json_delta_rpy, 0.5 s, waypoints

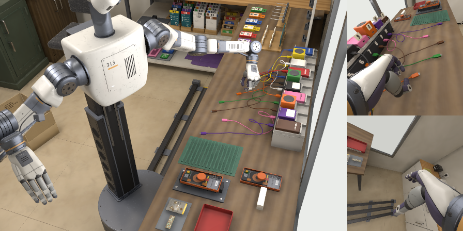R 360 -479 372, 0 0 -100, 100 0 0, 96, tips 15 -12 123, 21 106 124, 4 106 125, -13 107 122, -28 104 102. L 222 661 33, -17 -30 -94, -88 48 0, 12, tips 18 -28 106, 17 -66 108, 6 -44 74, -10 -40 66, -22 -39 60. Base. Camera 1174 -596 1237, -59 47 -66, 67 74 -6

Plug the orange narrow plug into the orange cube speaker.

{"right": {"position": {"x": -0.3, "y": -0.2, "z": 0.2}}, "left": {"position": {"x": -11.3, "y": -19.9, "z": -39.2}, "rotation": {"roll": 0.1, "pitch": 0.0, "yaw": 0.5}, "thumb": {"thumb_x": -0.8, "thumb_y": -0.1, "thumb_z": 0.0}, "index": {"index_x": -0.1, "index_y": -0.1, "index_z": -0.4}, "middle": {"middle_x": 0.0, "middle_y": -0.2, "middle_z": -0.4}, "ring": {"ring_x": 0.1, "ring_y": 0.0, "ring_z": -0.3}, "little": {"little_x": 0.6, "little_y": 0.0, "little_z": -0.7}}, "base": {"forward": -0.1, "left": 0.2, "turn_left": 0.0}}
